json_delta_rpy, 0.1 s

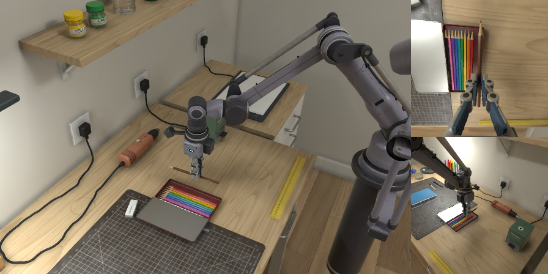R 482 227 86, 0 -4 -100, 6 -100 4, 5. Camera 73 1006 888, 35 -71 -60, -88 -47 3

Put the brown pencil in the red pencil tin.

{"arm": {"position": {"x": -0.8, "y": 0.7, "z": -9.0}, "rotation": {"roll": 0.3, "pitch": 0.0, "yaw": -0.3}, "grip": 0.00}}
